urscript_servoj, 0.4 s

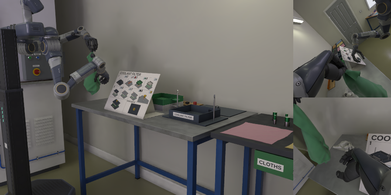R joints 88 29 -65 110 75 -84 11, 419 -216 1061, -6 71 -70, 100 9 0, 29, tips 15 25 125, 21 69 125, 4 69 125, -12 69 122, -28 71 109. L joints 28 97 -72 70 135 -72 -51, 499 -19 1277, -3 -34 -94, 9 94 -34, 0, tips 18 -46 121, 22 -52 126, 5 -42 123, -12 -47 122, -27 -49 109. Torso joints 682. Base. Camera -669 -1868 1270, 68 71 -17, 72 -69 -1
servoj([1.5380, 0.5045, -1.1390, 1.9194, 1.3133, -1.4663, 0.1892]) # right
rq_move(177) # right
set_thumb([0.015, 0.025, 0.125]) # right
set_index([0.021, 0.069, 0.125]) # right
set_middle([0.004, 0.069, 0.125]) # right
set_ring([-0.012, 0.069, 0.122]) # right
set_little([-0.028, 0.071, 0.109]) # right
servoj([0.4833, 1.6972, -1.2536, 1.2161, 2.3503, -1.2603, -0.8954]) # left
rq_move(255) # left
set_thumb([0.018, -0.046, 0.121]) # left
set_index([0.022, -0.052, 0.126]) # left
set_middle([0.005, -0.042, 0.123]) # left
set_ring([-0.012, -0.047, 0.122]) # left
set_little([-0.027, -0.049, 0.109]) # left
set_torso([0.682])
set_base([0.000, 0.000, 0.0000])

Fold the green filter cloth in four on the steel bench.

servoj([1.5382, 0.5025, -1.1379, 1.9196, 1.3122, -1.4677, 0.1880]) # right
set_thumb([0.015, 0.024, 0.125]) # right
set_middle([0.004, 0.070, 0.125]) # right
set_ring([-0.012, 0.070, 0.122]) # right
set_little([-0.028, 0.072, 0.109]) # right
servoj([0.3914, 1.5139, -0.9611, 1.2167, 2.0264, -1.4270, -0.7730]) # left
set_thumb([0.021, -0.076, 0.101]) # left
set_index([0.017, -0.024, 0.111]) # left
set_middle([0.005, -0.034, 0.118]) # left
set_ring([-0.012, -0.046, 0.122]) # left
